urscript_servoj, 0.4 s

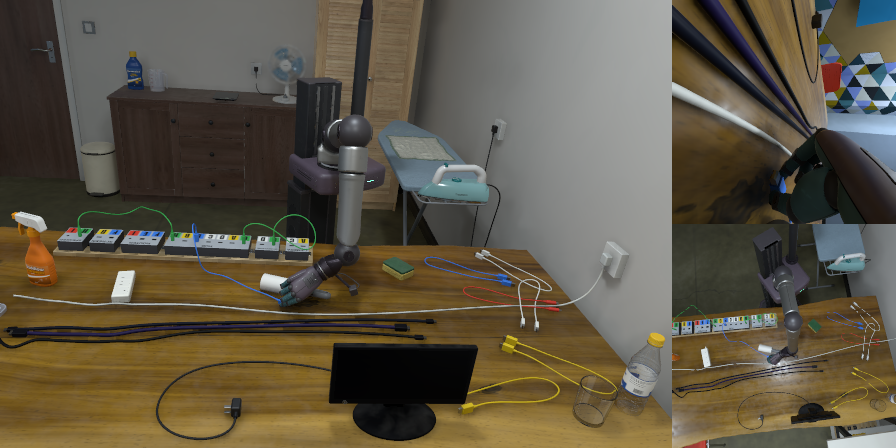R joints 25 72 -1 91 90 -52 -79, 393 -353 764, -60 -35 -72, 50 -87 0, 4, tips 15 33 125, 15 61 127, 6 43 74, -10 40 66, -21 39 60. Torso joints 735. Base. Camera 1530 -936 1647, -76 49 -43, 51 85 7
servoj([0.4325, 1.2556, -0.0187, 1.5959, 1.5678, -0.9108, -1.3703])
rq_move(244)
set_thumb([0.015, 0.033, 0.125])
set_index([0.015, 0.061, 0.127])
set_middle([0.006, 0.043, 0.074])
set_ring([-0.010, 0.040, 0.066])
set_little([-0.021, 0.039, 0.060])
set_torso([0.735])
set_base([0.000, 0.000, 0.0000])

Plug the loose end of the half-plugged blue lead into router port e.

servoj([0.4341, 1.2562, -0.0169, 1.5967, 1.5701, -0.9076, -1.3727])
rq_move(255)
set_thumb([0.017, 0.054, 0.117])
set_index([0.019, 0.038, 0.118])
set_middle([0.006, 0.043, 0.070])
set_ring([-0.010, 0.040, 0.061])
set_little([-0.020, 0.039, 0.056])
